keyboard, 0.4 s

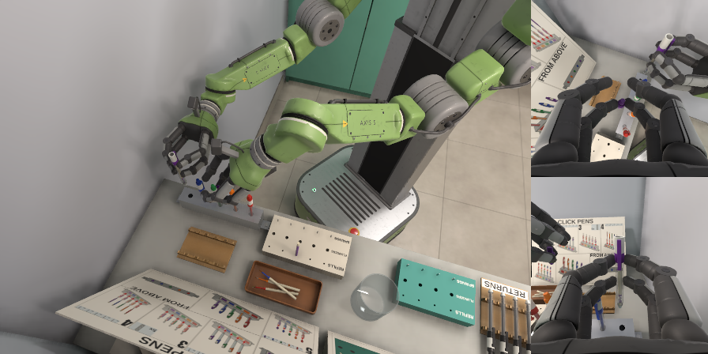R -207 645 417, -32 1 -95, -95 0 32, 7, tips 19 -11 146, 18 12 146, -18 11 147, -18 -11 146. L -115 610 342, -67 74 -2, -3 0 100, 20, tips 19 18 147, 18 -18 147, -18 -8 146, -18 14 150. Base. Camera 833, -1 86 51, 100 2 0

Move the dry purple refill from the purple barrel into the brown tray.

R> d27 r51 s57 i2 q3 j15 x7 L> d52 r12 s45 x1
